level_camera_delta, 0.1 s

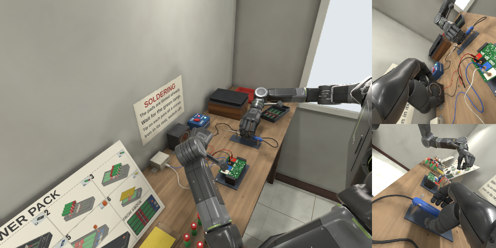R 272 643 808, -19 90 -39, -50 -43 -75, 40, tips 15 19 124, 21 74 125, 4 75 125, -12 75 122, -27 77 109. L 23 534 619, -13 86 49, -49 37 -79, 6, tips 17 -32 106, 18 -62 108, 6 -43 74, -10 -40 66, -22 -38 59. Base. Camera 1487, -4 56 83, 100 7 0

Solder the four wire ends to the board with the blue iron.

R500500500500500500494t500504500i500496500m500496500r500496500l500497500 L500500500500500500499t500500500i500500500m500500500r500500500l500500500
